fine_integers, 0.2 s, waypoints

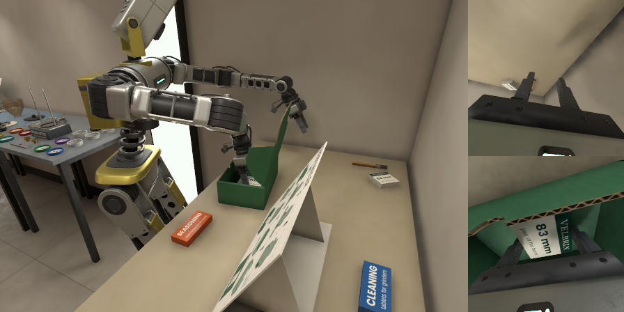R 403 -2 20, 22 -7 -97, 28 96 0, 91. L 633 250 135, 45 -13 -88, 27 96 0, 45. Base. Camera 420 -877 548, -8 90 -43, 100 7 -4
40276,-152,1958,4101,28849,-518,9108,63297,24997,13454,3679,26340,-938,4526,0,0,0

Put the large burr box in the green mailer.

40261,-141,1893,4097,28837,-509,10404,63305,24962,13489,3697,26470,-881,4526,-3,-13,-4
